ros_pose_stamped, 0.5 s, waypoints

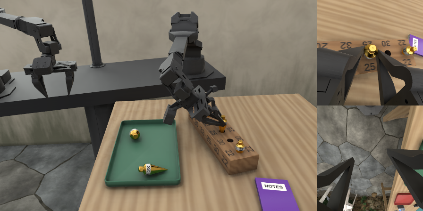R 403 -96 136, 3 -2 -100, 1 100 -2, 66. L 622 382 83, 17 68 -71, 97 -25 -1, 24. Camera 1200 107 458, -88 14 -45, 19 98 -5
right_pose: {position: {x: 0.4034, y: -0.0963, z: 0.1364}, orientation: {x: 0.003, y: 1.000, z: -0.012, w: 0.013}}
right_gripper: {position: 0.0660}
left_pose: {position: {x: 0.6217, y: 0.3820, z: 0.0826}, orientation: {x: -0.733, y: -0.565, z: -0.296, w: 0.237}}
left_gripper: {position: 0.0242}

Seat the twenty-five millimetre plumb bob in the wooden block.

left_pose: {position: {x: 0.6222, y: 0.3822, z: 0.0711}, orientation: {x: -0.734, y: -0.563, z: -0.297, w: 0.235}}
left_gripper: {position: 0.0137}
